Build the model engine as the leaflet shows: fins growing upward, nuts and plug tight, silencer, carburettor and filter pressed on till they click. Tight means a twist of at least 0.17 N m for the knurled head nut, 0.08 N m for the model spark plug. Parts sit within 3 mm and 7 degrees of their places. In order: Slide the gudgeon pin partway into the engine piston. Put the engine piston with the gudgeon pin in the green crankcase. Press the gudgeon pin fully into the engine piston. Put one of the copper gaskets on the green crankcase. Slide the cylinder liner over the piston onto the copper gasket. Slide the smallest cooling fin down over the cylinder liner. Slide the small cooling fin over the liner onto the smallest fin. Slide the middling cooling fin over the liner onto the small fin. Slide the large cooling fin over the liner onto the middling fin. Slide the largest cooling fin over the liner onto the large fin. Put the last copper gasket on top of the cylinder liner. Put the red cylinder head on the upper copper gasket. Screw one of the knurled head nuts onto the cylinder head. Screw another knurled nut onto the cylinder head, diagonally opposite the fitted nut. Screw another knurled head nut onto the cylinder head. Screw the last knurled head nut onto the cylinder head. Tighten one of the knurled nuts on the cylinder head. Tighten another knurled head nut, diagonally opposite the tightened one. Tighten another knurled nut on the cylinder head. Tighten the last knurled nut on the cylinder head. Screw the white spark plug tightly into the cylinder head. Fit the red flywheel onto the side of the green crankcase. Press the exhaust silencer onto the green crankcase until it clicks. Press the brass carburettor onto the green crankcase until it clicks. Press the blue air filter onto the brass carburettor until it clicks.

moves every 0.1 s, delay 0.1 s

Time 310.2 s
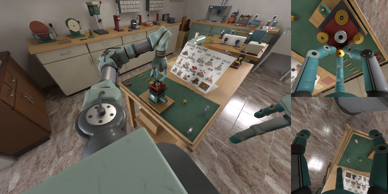C545 R575561273500600500448500586142t500418647i571541647m429541647e609518214 L519590383500600500405500469019t500518646i514491646m484492647e454552365 E559545

L500499499501570500500t500490495i490508494m514505493
L500498500501570500500t500489495i489509493m515506492
L500498500500570500500m514506493
L500498500500570500500i488509493
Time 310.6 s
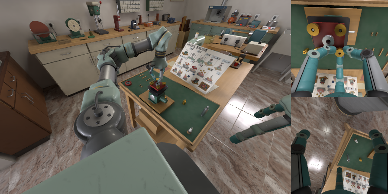C545 R575561273500600500448500586142t500418647i571541647m429541647e609518214 L519591383500600500412500548018t500517646i515491646m485492646e453551365 E559545

L500498499500570500500
L500498499500570500500
L501498499501570500500
L501498499501570500500
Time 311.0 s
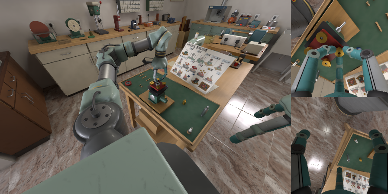C545 R575561273500600500448500586142t500418647i571541647m429541647e609518214 L519591383500600500464500593018t500517646i515491646m485492646e453549365 E559545

L501498499501570500500
L501498499500570500500
L501498499500570500500
L501498499500570500500
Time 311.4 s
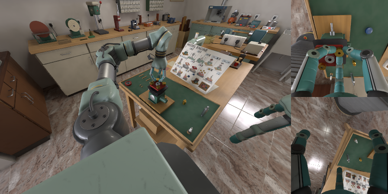C545 R575561273500600500448500586142t500418647i571541647m429541647e609518214 L519591383500600500543500590018t500517646i515491646m486491646e453548365 E559545

L501498499501570499500
L501498498500570499500e499494499
L501498498500570500500
L500498498501570500500
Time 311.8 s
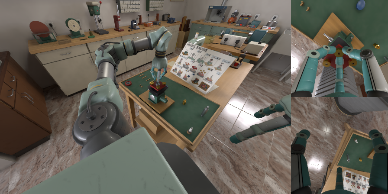C545 R575561273500600500448500586142t500418647i571541647m429541647e609518214 L519591383500600500595500532018t500516646i515490646m485491646e453546365 E559545

L501498498501570500500
L500498498501570500500
L500498498500570500500
L500498498500570500500
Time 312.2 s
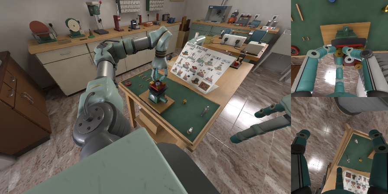C545 R575560273500600500448500586142t500418647i571541647m429541647e609518214 L519590383500600500583500445018t500516646i515490646m485491646e452544364 E559545

L500498498500570500500
L500498498500570500500
L500498498500566500500t500493497i491508495m511505495
L500498499500548500500t500498499i497503498m504502498
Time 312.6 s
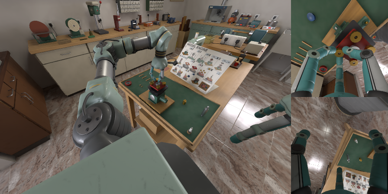C545 R575560273500600500448500586142t500418647i571541647m429541647e609518214 L519590383500600500527500404018t500516646i514490646m484492646e452543364 E559545

Lt500501500i501500500m499500500
L500499498500509500500t500502500i502499500m498499500
L500499498t500502500i503498500m498498500
hold
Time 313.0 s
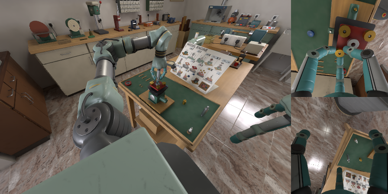C545 R575560273500600500448500586142t500418647i571541647m429541647e609518214 L519590383500600500486500401022t500519646i515490646m482491647e452543364 E559545

Lt500502500
Lt500503500
L500498498
L500495498
L499492498500496500500t500503501
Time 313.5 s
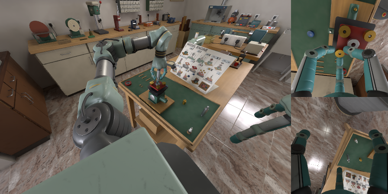C545 R575560273500600500448500586142t500418647i571541647m429541647e609518214 L519590383500600500485500401025t500519645i518488646m481490647e452543364 E559545

L499492498500477500500t500503501
L500494499500456500500m500499500
L500497499500439500500i501500500
L500498499500432500500e504500501
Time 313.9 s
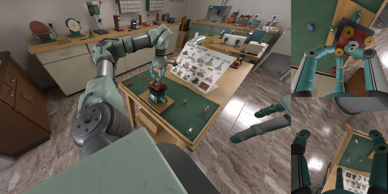C545 R575560273500600500448500586142t500418647i571541647m429541647e609518214 L519589383500600500524500403027t500522646i518488646m481489647e452543364 E559545

L500499499500430500500
L500498499500430500500i501500501
L500498499500430500500
L500498499500430500500t500500501
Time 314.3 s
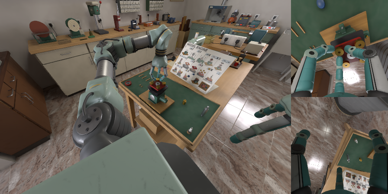C545 R575560273500600500448500586142t500418647i571541647m429541647e609518214 L519589383500600500587500451028t500522646i519488647m481489647e452543364 E559545

L500498499500430500500i500501500
L499499499500430500500
L499499498500430500500
L499499499500430500500
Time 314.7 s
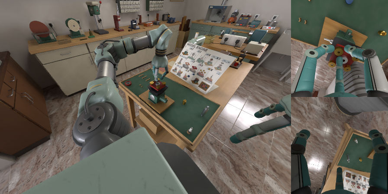C545 R575560273500600500448500586142t500418647i571541647m429541647e609518214 L519589383500600500596500529028t500522647i519489647m481489647e452545365 E559545

L500498499500430500500
L499498499500430500500
L499498498500429500500
L499498498500430500500
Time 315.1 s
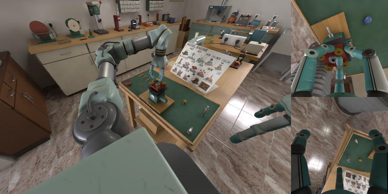C545 R575560273500600500448500586142t500418647i571541647m429541647e609518214 L519589384501600500554500584028t500522647i519489647m481489647e453547365 E559545

L499498498500430500500
L499498499500430500500
L500499499500430500500
L500499498500430500500
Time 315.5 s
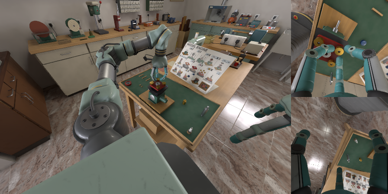C545 R575560273500600500448500586142t500418647i571541647m429541647e609518214 L518589384500600500466500594028t500522647i519489647m481489647e453549365 E559545

L500499498500430500500e502503500
L499498498500430500500
L499498498500430500500
L499498498499430500500
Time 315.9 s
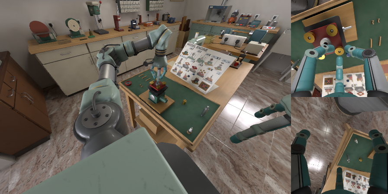C545 R575560273500600500448500586142t500418647i571541647m429541647e609518214 L518589383500600501413500549028t500522647i519489647m481489647e453549365 E559545

L500499498499430500500
L500498498500429500500
L500498498500429500500
L500498498500433500500
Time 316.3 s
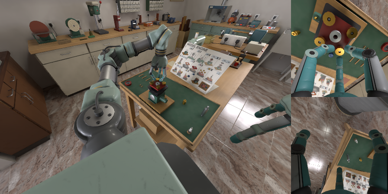C545 R575560273500600500448500586142t500418647i571541647m429541647e609518214 L518589383500600500404500470028t500522647i519489647m481489647e454551365 E559545

L500499498500453499500
L500499499500475500500
hold
L499498499500498500500
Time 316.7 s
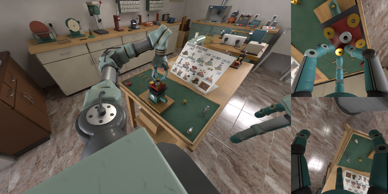C545 R575560273500600500448500586142t500418647i571541647m429541647e609518214 L519589383500600500432500427028t500522647i519489647m481489647e455553365 E559545

hold
hold
hold
L499501498
L499504498t500495500i495503500m504502500
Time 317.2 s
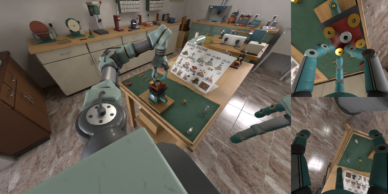C545 R575560273500600500448500586142t500418647i571541647m429541647e609518214 L519589383500600500432500427028t500522647i519489647m481489647e455553365 E559545

L499504498t500494500
Lt500494500i495503500m505503500
L500500499i494503500m501500500
Lt500496498i494503497m506503497
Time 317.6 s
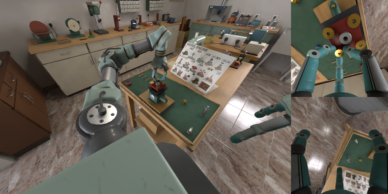C545 R575560273500600500448500586142t500418647i571541647m429541647e609518214 L518590383500600500432500427020t500517647i516491648m483490647e454554365 E559545

Lt500492496i489506494m511507494
L500500499500504500500t500488494i486509491m515509492
L500499499501523500500t500492496i490506494m510506495
L499499499501544500500t500492496m511506495
L499499499501561500500t500490496i489507494m512506494
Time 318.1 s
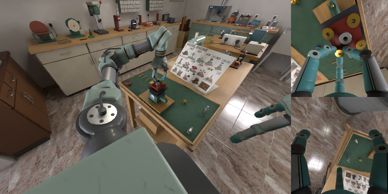C545 R575560273500600500448500586142t500418647i571541647m429541647e609518214 L519590383500600500428500431018t500517647i514492647m484491646e454554365 E559545

L499499499500568500500t500489495i488507493m514507493
L500499500500570500500i487508493
L500499500500570500500
L500499500501570500500
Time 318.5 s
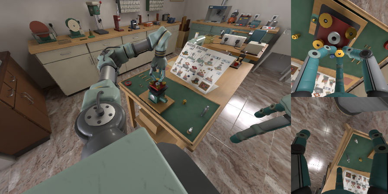C545 R575560273500600500448500586142t500418647i571541647m429541647e609518214 L518590383500600500400500507018t500517647i514492647m485491646e453551365 E559545

L500499499501570500500
L501499499501570500500
L501499499500570500500
L501499499500571500500
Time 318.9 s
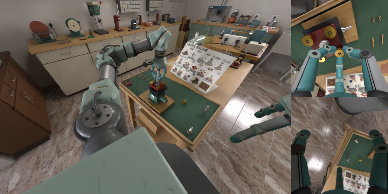C545 R575560273500600500448500586142t500418647i571541647m429541647e609518214 L518590383500600500429500570018t500517647i515492647m485491646e453550365 E559545

L501499499501571500500
L501499499501571500500
L501499499501570500500
L501499499500570500500
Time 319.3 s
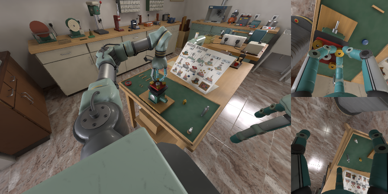C545 R575560273500600500448500586142t500418647i571541647m429541647e609518214 L519590384500600500513500599018t500516646i515492647m485491646e453548365 E559545

L501499498500570500500
L501499498500570500500
L501499498501570500500
L501499498501570500500
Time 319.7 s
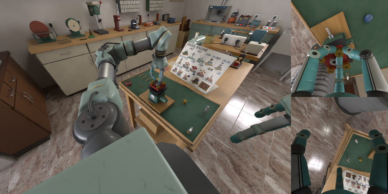C545 R575560273500600500448500586142t500418647i571541647m429541647e609518214 L519591384500600500580500560018t500516646i515491647m485491646e453547365 E559545

L501499498501571500500
L500499498500571500500
L500499498500571500500
L500499498500570500500e499493499
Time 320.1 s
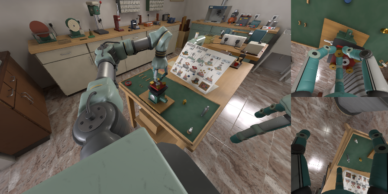C545 R575560273500600500448500586142t500418647i571541647m429541647e609518214 L519591383500600501600500492018t500516646i515491647m485491646e452546365 E559545

L500499498500570500500i486509492
L500499498500570500500
L499499498500570500500
L499499498500570500500
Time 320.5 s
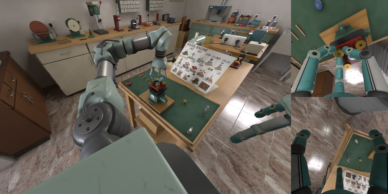C545 R575560273500600500448500586142t500418647i571541647m429541647e609518214 L519591383500600500563500423018t500516646i514491647m484491646e452544364 E559545

L499499498501567500500t500492497i490507495m510506495
L499499498501548500500t500497499i496502499m504502499
L499499499500526500500t500501500i501500500m499500500
L499499499t500502500i502499500m499499500
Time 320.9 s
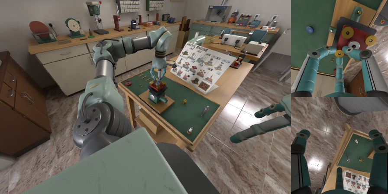C545 R575560273500600500448500586142t500418647i571541647m429541647e609518214 L519591383500600500493501400018t500517647i514491647m484491647e451543364 E559545

Lt500503500i503499500m498498500
Lt500504500i503498500m497498500
Lt500504500
Lt500505501m499500500
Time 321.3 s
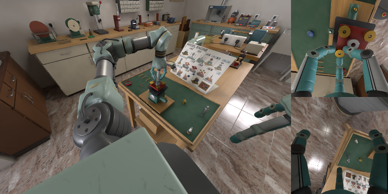C545 R575560273500600500448500586142t500418647i571541647m429541647e609518214 L518591383500600500485500401023t500518646i517489647m481489647e451543364 E559545

Lt500505501
Lt500505501
L499497497t500506502
L499494497t500506502
L499492497500496500500
L500492497500478500500t500506502
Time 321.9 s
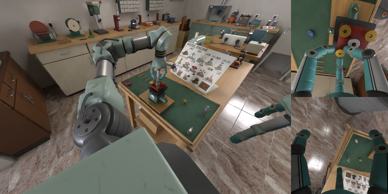C545 R575560273500600500448500586142t500418647i571541647m429541647e609518213 L518590383500600500486500401027t500521646i518488647m480489647e451542364 E559545

L500494498500456500500t500505502
L501497498500439500500
L500498499500432500500t500503501
L500499499500430500500t500501500
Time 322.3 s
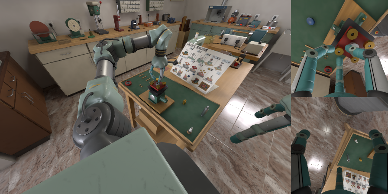C545 R575560273500600500448500586142t500418647i571541647m429541647e609518214 L519589383500600500534500406030t500524647i518488647m480489647e452543364 E559545

L500499499500430500500t500499500i501500500
L500498499500430500500t500497499
L500498499501430500500
L500498499500430500500
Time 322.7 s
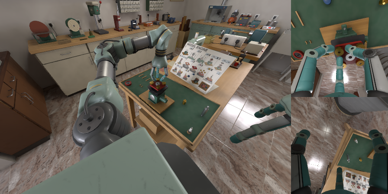C545 R575560273500600500448500586142t500418647i571541647m429541647e609518214 L519589383500600500595500469029t500523647i519488647m480489647e452545365 E559545

L500499499500430500500
L500498499500430500500
L499498499500430500500e501501500
L499498499500430500500
